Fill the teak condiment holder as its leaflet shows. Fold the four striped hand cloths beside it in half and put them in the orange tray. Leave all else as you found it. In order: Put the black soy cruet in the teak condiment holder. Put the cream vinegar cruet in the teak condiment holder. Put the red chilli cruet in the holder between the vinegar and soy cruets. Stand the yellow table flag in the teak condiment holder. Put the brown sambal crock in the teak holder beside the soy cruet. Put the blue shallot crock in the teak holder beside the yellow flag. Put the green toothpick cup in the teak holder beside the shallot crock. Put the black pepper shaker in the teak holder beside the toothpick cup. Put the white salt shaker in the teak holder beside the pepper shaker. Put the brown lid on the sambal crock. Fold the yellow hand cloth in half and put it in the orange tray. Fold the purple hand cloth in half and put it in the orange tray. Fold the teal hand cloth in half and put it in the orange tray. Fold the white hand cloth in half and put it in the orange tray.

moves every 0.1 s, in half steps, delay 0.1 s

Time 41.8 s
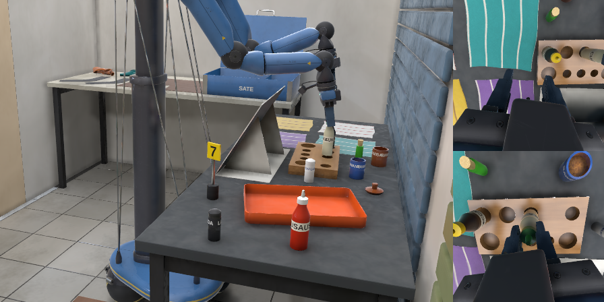C517 R603603683520598498492500400025e511542678 L611579735519598491458500409048e528545765

R500506500
R498506500
R498506500
R498508500
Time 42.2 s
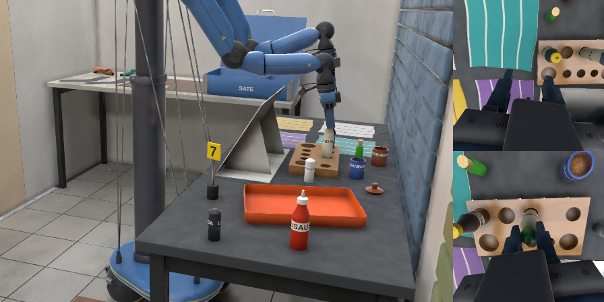C517 R603605683520598498492500400025e511542678 L611579735519598491458500409048e528545765

R498508500498498500500
R500506500
R500506500500500500500
R500506500
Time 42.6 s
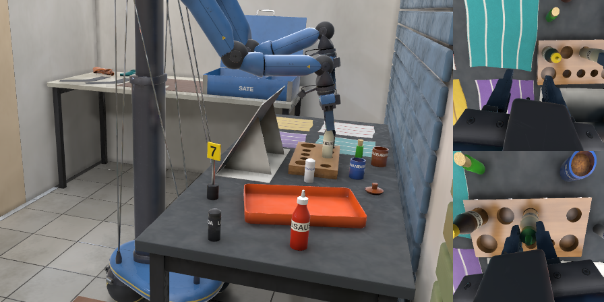C517 R603606683520598498493499400025e511542678 L611579735519598491458500409048e528545765

R500506500
R500506500
R498506500
R498506500
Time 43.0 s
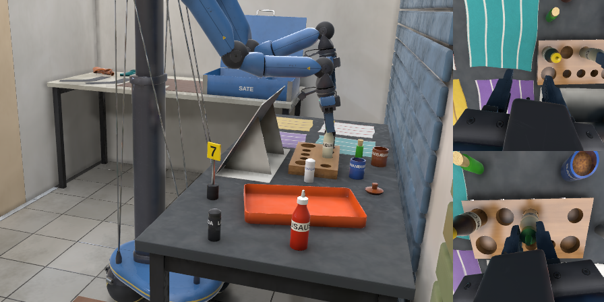C517 R603608683520598498492499400025e512541678 L611579735519598491458500409048e528545765

R500508500
R500508500
R500506500
R498508500
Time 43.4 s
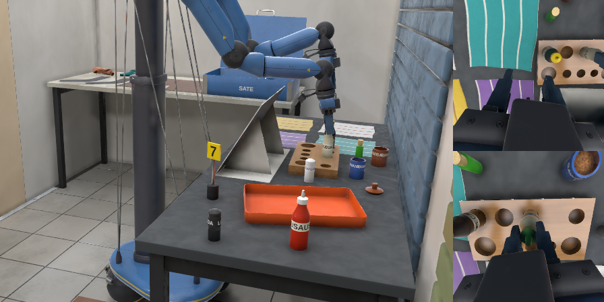C517 R603610683520598498492499400025e512541678 L611579735519598491458500409048e528545765

R500500500
hold
R500500500
hold
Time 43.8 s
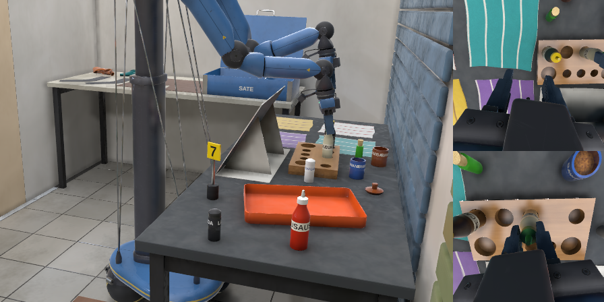C517 R603610683520598498492499400025e512541678 L611579735519598491458500409048e528545765

hold
hold
R500500500500500500523
R498500500
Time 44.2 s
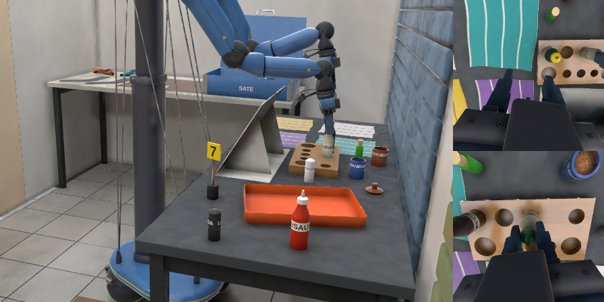C517 R603610683521598498492499400025e512541678 L611579735519598491458500409048e528545765

hold
hold
hold
R500498500
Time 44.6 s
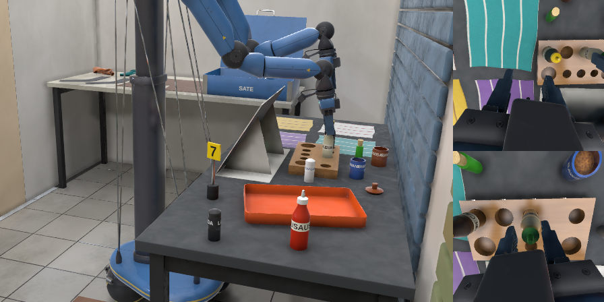C517 R603610683520598498492499400048e512541678 L611579735519598491458500409048e528545765

hold
hold
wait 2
R496476499 L501498512500498500500
R491450498 L502498524500496500503
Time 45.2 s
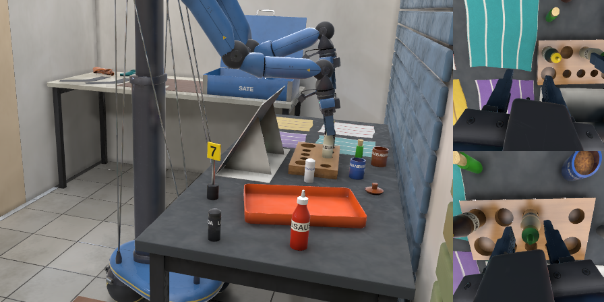C517 R603609683520598498492499400048e512541678 L611579735519598491458500409048e528545765

R488432493 L504496534500494498500
R483422481500502498500 L504496542500492498505
R476426461499506496500 L505496546500492500500
R469440440501510494500 L505496546500492500508
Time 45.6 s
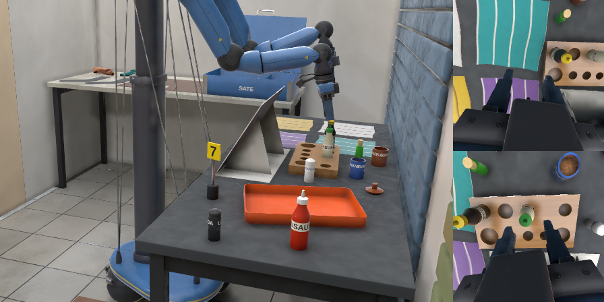C517 R600594680522598498491499400048e508544677 L612578743520598492463500407053e527546768

R468452426501512494500 L507496546500492498500
R466462420499512496500 L507496546500492498500
R465476416499514496500 L505496546502492500500
R464490412499516496503 L505496546502492500504
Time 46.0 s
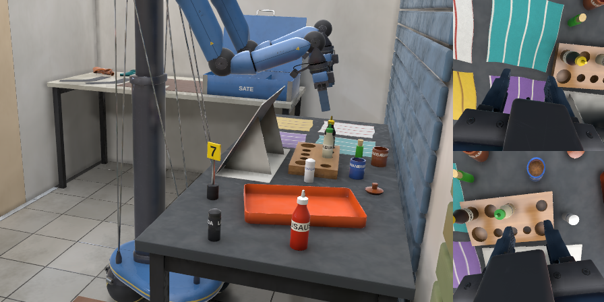C517 R592584663526596496482500402048e501547672 L613577754521597493469500405056e527547771

R464498410498518499500 L507496546500492498500
R461504409498518500500 L507496546500492498503
R463506408498518499500 L505496546500492500500
R463506408498518499504 L505498546500492500500
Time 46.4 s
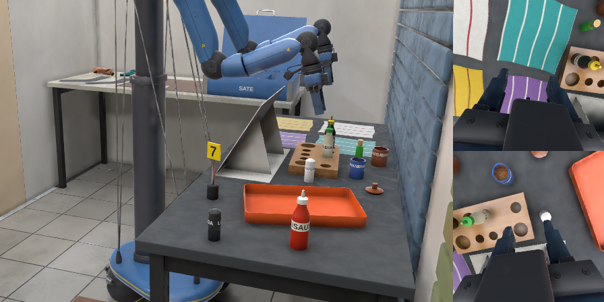C517 R584584643526596492470500405051e495550667 L615576764522597494475500403063e527547775

R463504406498518499500 L507496546500492500500
R461504407498518499500 L507496546500492498504
R462504410498516499500 L505496546501490498500
R464504410500516498503 L505496546502490500503
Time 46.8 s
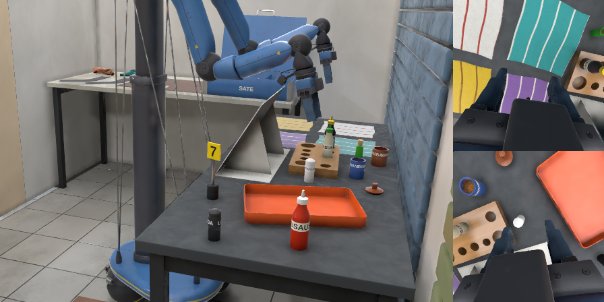C517 R576585622526596487457499410052e491551662 L616576774523597495481500402067e528547778

R463506408500518498500 L507496548500492500500
R463506408498518499500 L507496548500492498500
R464504410498518499500 L505496546500492498500
R461502409498518499500 L505496546500492500504
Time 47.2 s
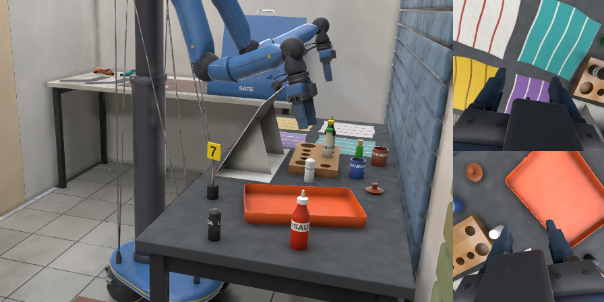C517 R568586602526595483445500416055e489550656 L618575785524597497488500401070e529546781

R461502409498518499500 L505496546500492500500
R461504409498518499503 L505496546501492498500
R461504409498516499500 L507496546501492498500
R463504408498516499504 L507496546500492500505
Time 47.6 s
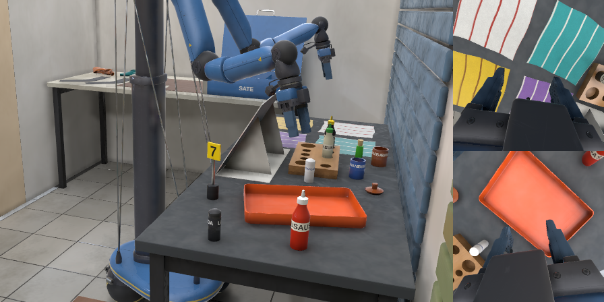C517 R559587581524595479434500424055e489549649 L619574795525597498494500400074e530545785

R463504408498518499500 L507496546500492500500
R465504414498518499500 L505498544500492498500
R472502437500512498500 L504498534500494498500
R482500461500508498500 L503496520500496500500
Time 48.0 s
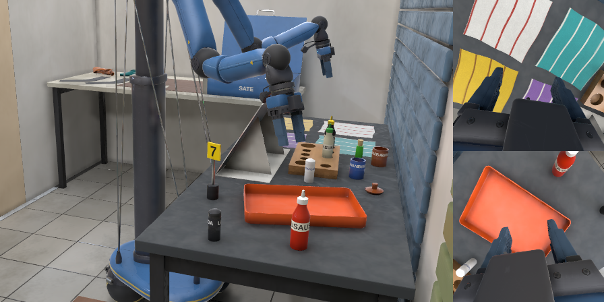C517 R551588562523594475425500433059e489545640 L620574805526597500500500400079e532544789

R491500482 L500498510
hold
hold
hold
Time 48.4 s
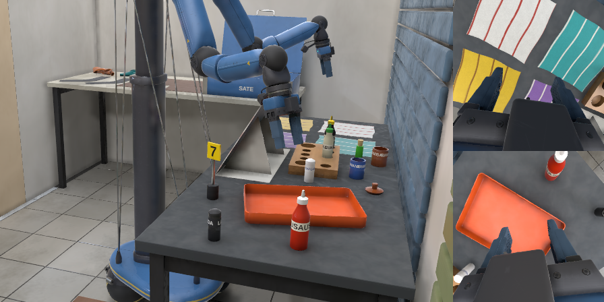C517 R550588558523594474424501435059e489544637 L621574807526597500501500400079e532544790

hold
hold
B501496500
B504485499
B507470498
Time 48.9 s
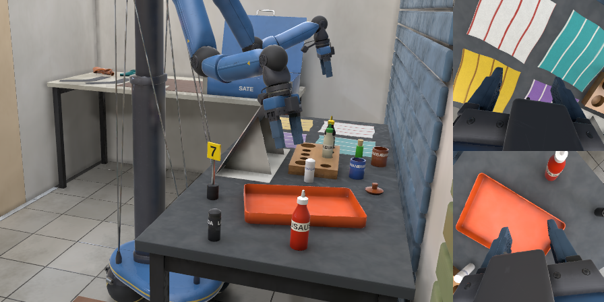C517 R550588558523594474424500435059e489544637 L621574806526597500501500400079e532544789

R500506490 L500496490502500500500 B510457497
B511450497
B511449497
B510456497
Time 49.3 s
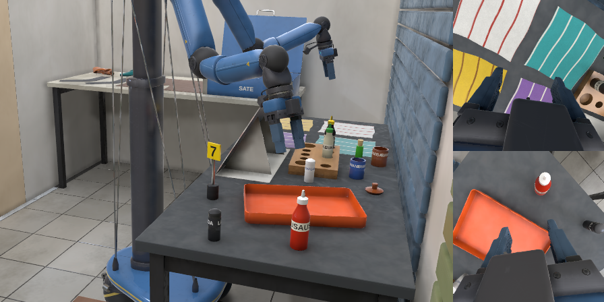C517 R548588540522594473423500436059e488544619 L621574788526597499500499400079e532544771

B507469498
B503485499
hold
hold
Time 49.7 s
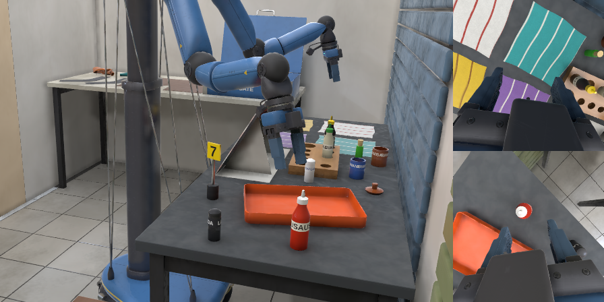C517 R546590521522594475423501436059e487544603 L621573768526597501499501400079e532544755

hold
hold
hold
hold
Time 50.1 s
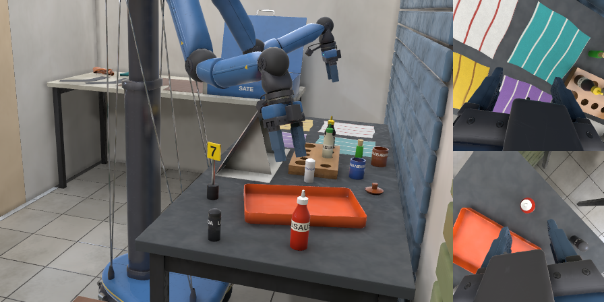C517 R547587526522594473423500436059e487544605 L621574774526597499499499400079e532544756

hold
hold
hold
R501498504
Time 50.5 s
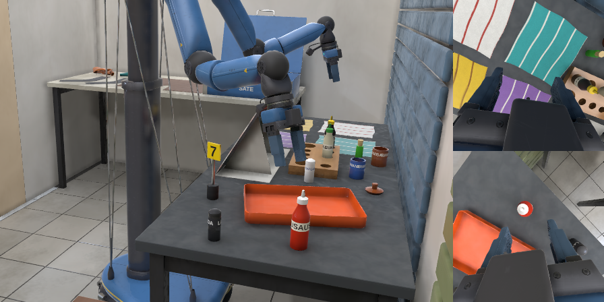C517 R546589523522594474423501436059e487544604 L621573771526597500499500400079e532544755

R506510498
R511524493500500500497
R516538490
R518546489500498500495
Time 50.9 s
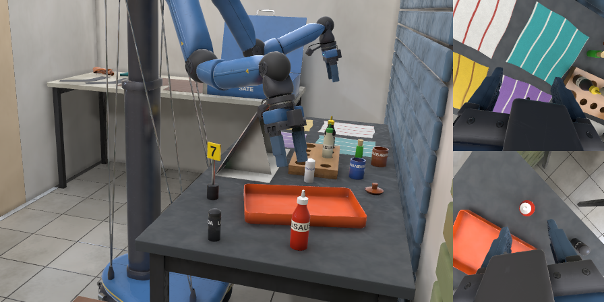C517 R548591524522594473423500436059e488543604 L621574772526597500499500400079e532544756

R521546493
R521542494498498501500
R515532496
R509518496
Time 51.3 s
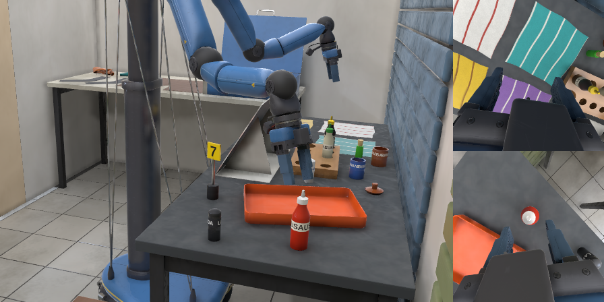C517 R552601522522594474424500435054e491541601 L621574771526597500499500400079e532544756

R503508497
hold
hold
hold
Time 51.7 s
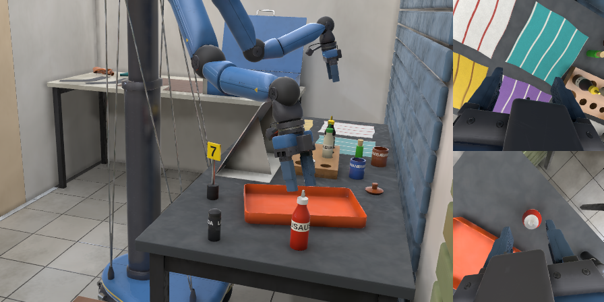C517 R554604521522594473424500435054e492540600 L621574772526597500499500400079e532544756

hold
hold
R500500498
hold
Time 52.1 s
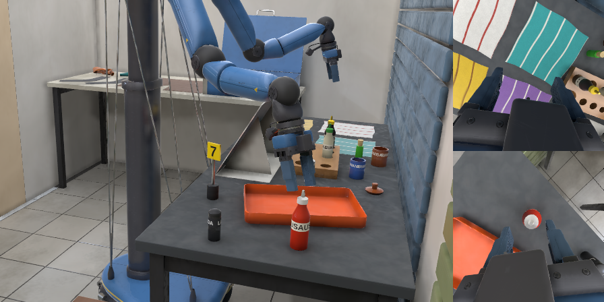C517 R554604521522594473424500435054e492540600 L621574772526597500499500400079e532544756

R500500498
hold
hold
hold
R501508498500500500497
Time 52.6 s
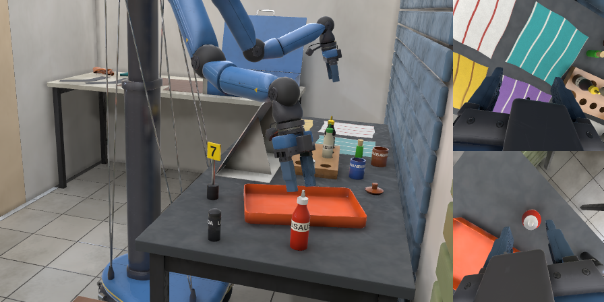C517 R554604521522594473424500435054e492539600 L621574772526597500499500400079e532544756

R502518493502500500494
R506528490
R505534488
R504528491500500500496
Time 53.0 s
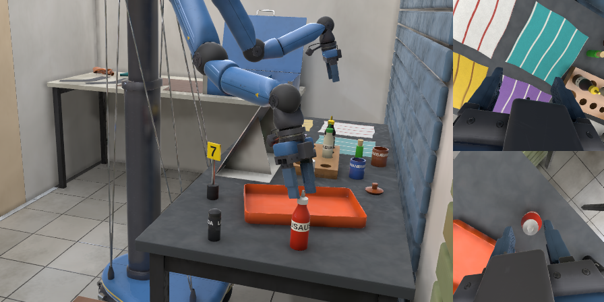C517 R555609519522594474424500435048e494537597 L621574772526597500499500400079e532544756

R503516495
hold
R500500500
R498500500500500500494
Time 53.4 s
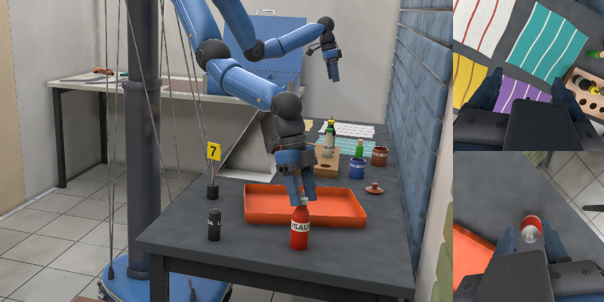C517 R555612518522594474424500435044e496535595 L621574772526597500499500400079e532544756

hold
R500500500500500500494
hold
R500500500500500500494
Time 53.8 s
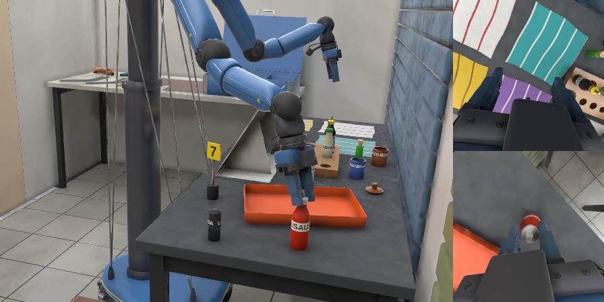C517 R555612518522594474424500435032e496535595 L621574772526597500499500400079e532544756

hold
R499498502500500500494
hold
R500498500500500500494
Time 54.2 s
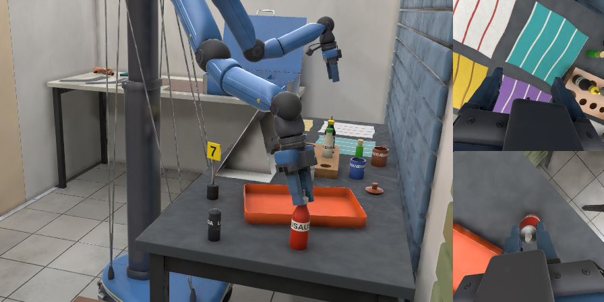C517 R555612518522594474424500435026e496535595 L621574772526597500499500400079e532544756

hold
hold
R500478500
R500454500
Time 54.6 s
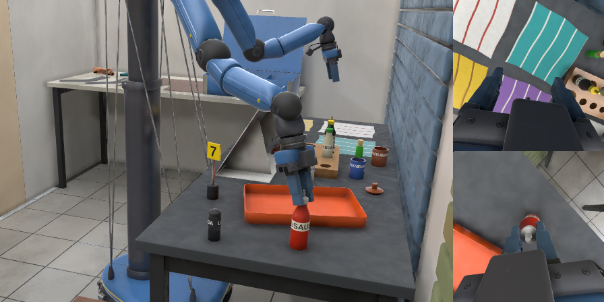C517 R555612518522594474424500435025e496535595 L621574772526597500499500400079e532544756

R501434504
R503422514500498500500
R508430533500494500500
R515444550500490500500
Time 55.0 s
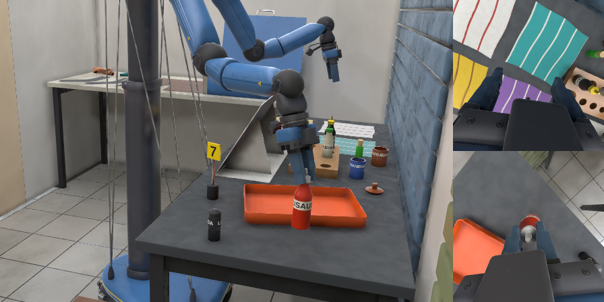C517 R556597520522594475425500434025e494538598 L621574771526597500499500400079e532544756

R519458567500486500500
R524466578500484500500
R525470582500484500500
R525470582500484500500
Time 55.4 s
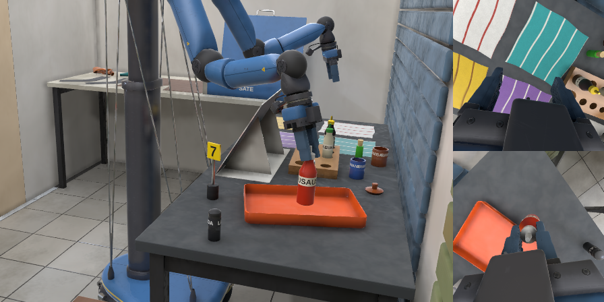C517 R560588536525594477432500427025e492543606 L621574772526597500499500400079e532544756

R524470585500484500500
R524470585500484500500
R525470582502484500500
R525470582502484500500
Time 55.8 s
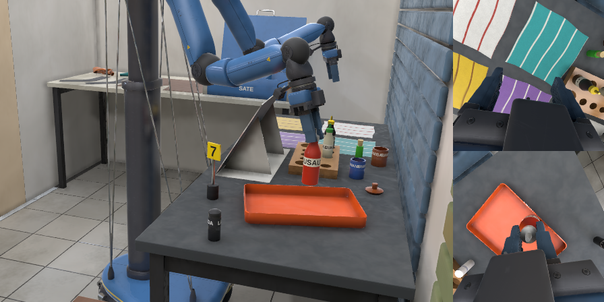C517 R566582554527594480442500419025e491547615 L621574772526597500499500400079e532544756

R523472583500484500500
R524476585500484500500
R524480587500482500500
R524484587500482500500
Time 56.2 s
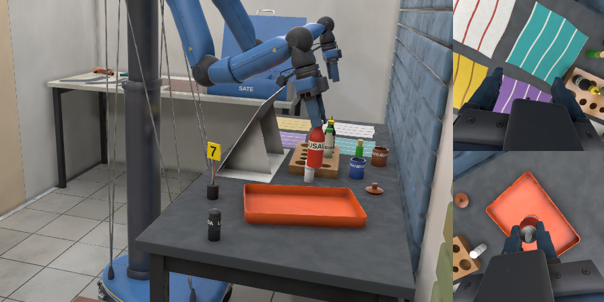C517 R571576573529594484452500412025e491549622 L621574772526597500499500400079e532544756

R526486586500484500500
R524490587502484500500
R524490587502484500500
R524488587500484500500
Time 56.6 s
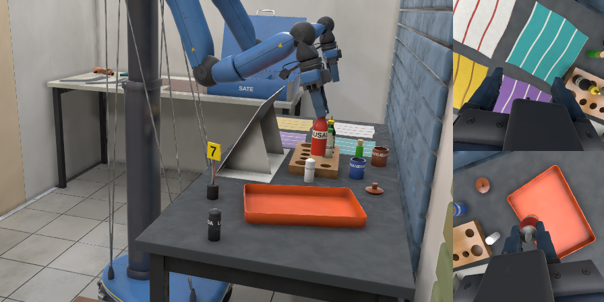C517 R577573593531594488464500407025e491550628 L621574772526597500499500400079e532544756

R524488587500484500500
R525488589502484500500
R525488589502484500500
R524488587500484500500
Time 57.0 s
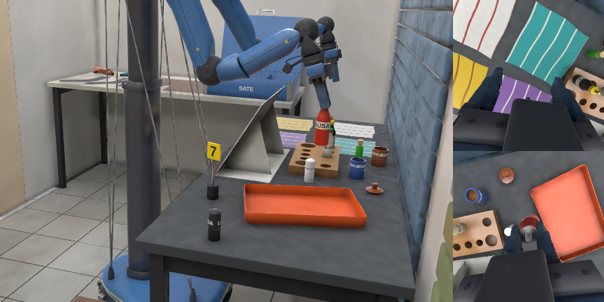C517 R582571612532594492475500403025e493550633 L621574772526597500499500400079e532544756

R522488587500484498500
R522488587500484498500
R524488587500484500500
R524488587502484500500
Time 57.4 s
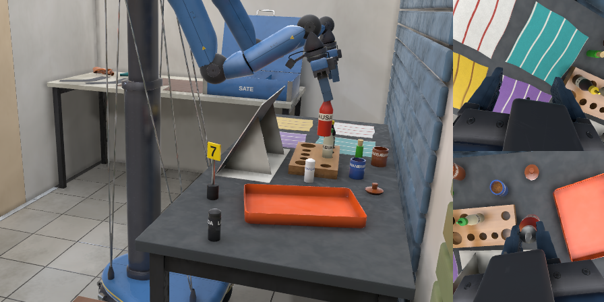C517 R588569632534594495487499401025e496549638 L621574772526597500499500400079e532544756

R524488587502484500500
R524488587500484500500
R522488587500484500500
R522488587500484500500
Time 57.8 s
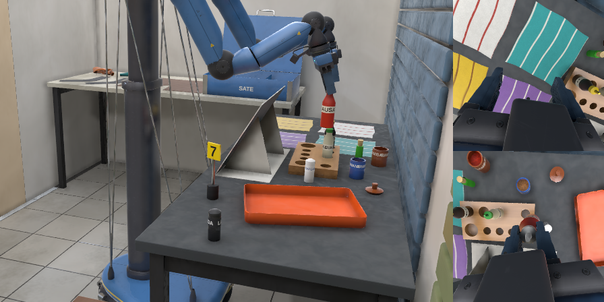C517 R593567651534594500500500400025e501547644 L621574772526597500499500400079e532544756

R522490587500486500500
R524492587502488500500
R524496587
R522500585
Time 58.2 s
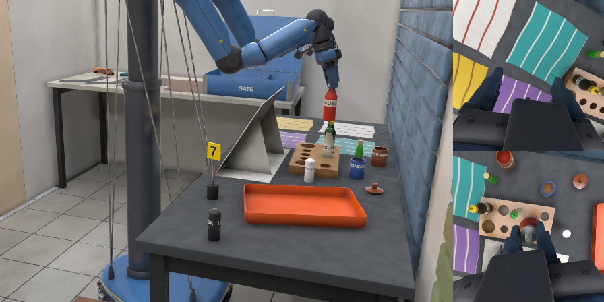C517 R599565671533594503509500400025e507543651 L621574772526597500499500400079e532544756

R522500585
R522502585
R520510577
R516522564
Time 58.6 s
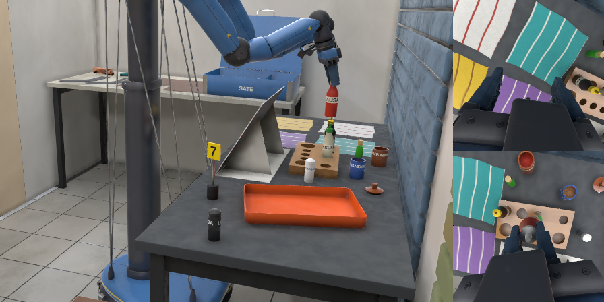C517 R604566690533594503509500400025e513537660 L621574772526597500499500400079e532544756

R511544543
R505564521
R501580506
R500586498
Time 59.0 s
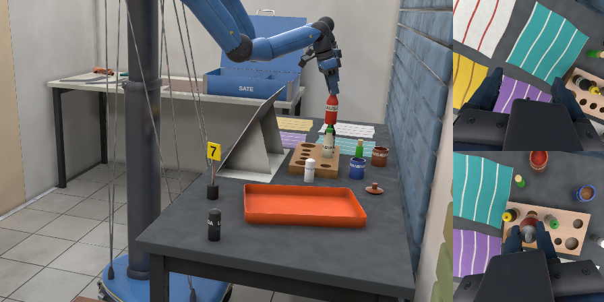C517 R607578698534594503509500400025e515535665 L621574772526597500499500400079e532544756

R497590497
R498586499
R498564499
R500538498
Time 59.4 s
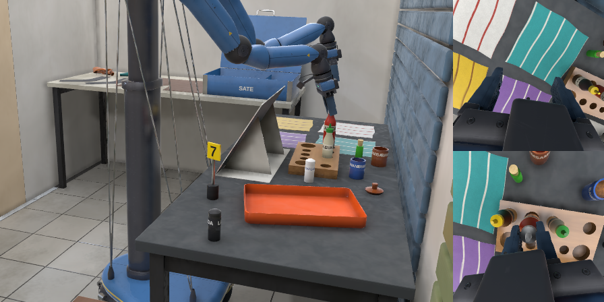C517 R606597698533594503509500400025e513535664 L621574772526597500499500400079e532544756

R500516498
hold
R498498499
hold
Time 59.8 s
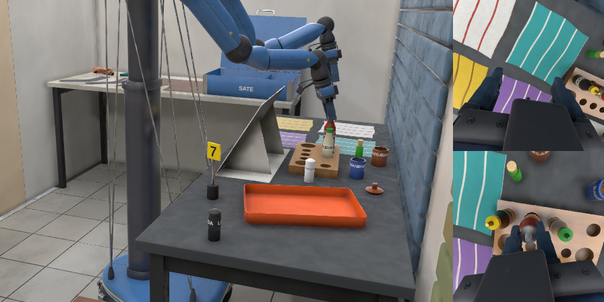C517 R607600698534594504509500400025e514535665 L621574772526597500499500400079e532544756

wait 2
R500500500
R500504502
R500506502
R498508500
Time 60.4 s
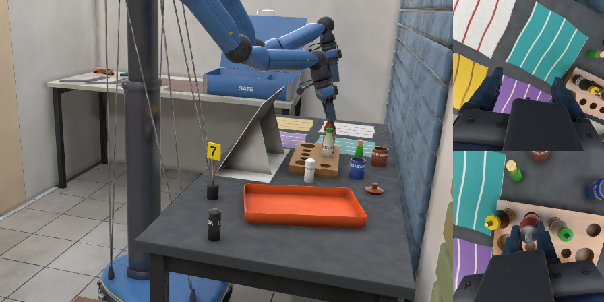C517 R607601698534594504509500400025e514535665 L621574772526597500499500400079e532544756

R498506500
R498506500
R500506500
R500508500
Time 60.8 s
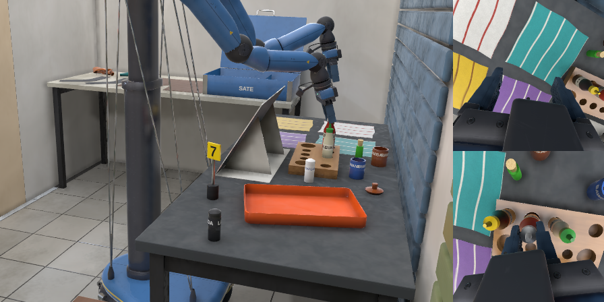C517 R606603698534594504509500400025e514535665 L621574772526597500499500400079e532544756

R500506500
R498506500
R498508499
R500506500
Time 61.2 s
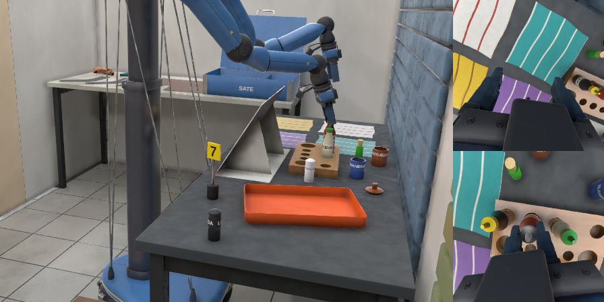C517 R606605699534594503509500400026e515534665 L621574772526597500499500400079e532544756

R500504500
R498506500
R498508500
R500506500
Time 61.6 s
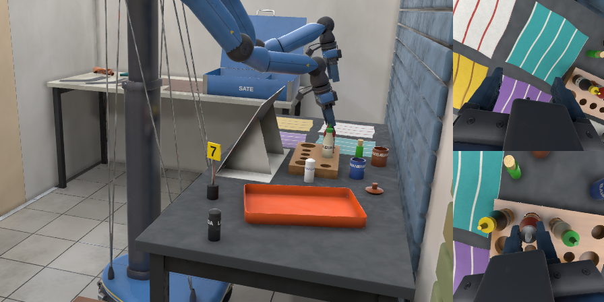C517 R606607698534594503509500400026e515534665 L621574772526597500499500400079e532544756

R500506500
R500506500
R500506500
R498506500
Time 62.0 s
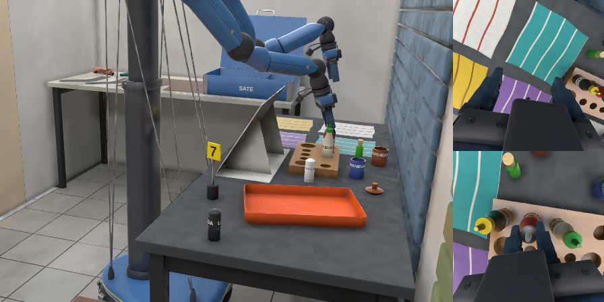C517 R606609698534594503509500400025e516533665 L621574772526597500499500400079e532544756

R498508499
R500498500
R498498499
hold
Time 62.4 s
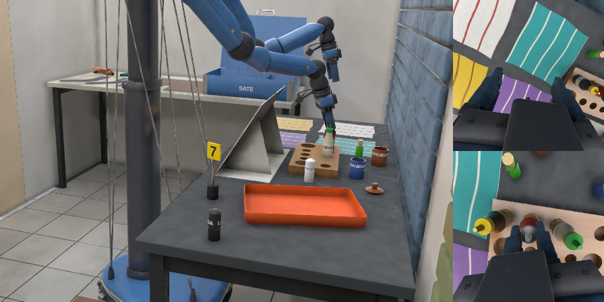C517 R606609698534594504509500400026e516533666 L621574772526597500499500400079e532544756

hold
hold
hold
R500498500500500498523
R500498498
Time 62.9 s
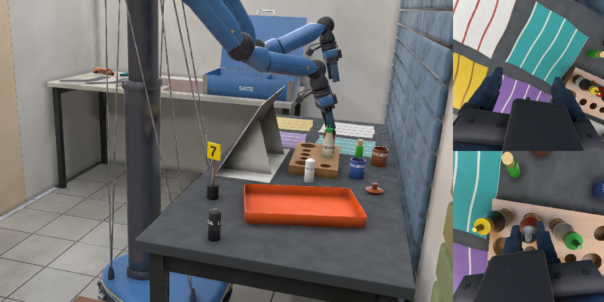C517 R606609698534594504509500400025e516533665 L621574772526597500499500400079e532544756

hold
hold
hold
hold
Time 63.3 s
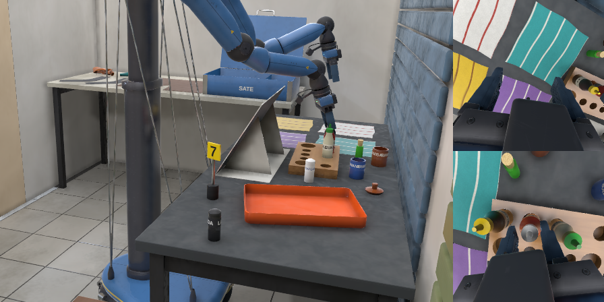C517 R607609698534594503509500400045e515534665 L621574772526597500499500400079e532544756

hold
hold
hold
hold
